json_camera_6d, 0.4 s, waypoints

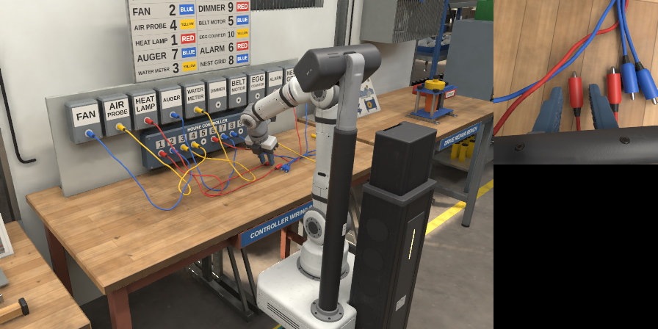R 77 -13 1625, 25 68 69, 82 23 -52, 30. Base. Camera 661, 1 -92 -40
{"arm": {"position": [0.077, -0.013, 1.625], "rotation": [0.513, -0.696, 0.503, 0.821, 0.227, -0.524], "gripper": 0.030}, "base": [0.000, 0.000, 0.000]}

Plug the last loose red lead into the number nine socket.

{"arm": {"position": [0.079, -0.009, 1.628], "rotation": [0.514, -0.696, 0.502, 0.821, 0.228, -0.524], "gripper": 0.030}, "base": [0.000, 0.000, 0.000]}
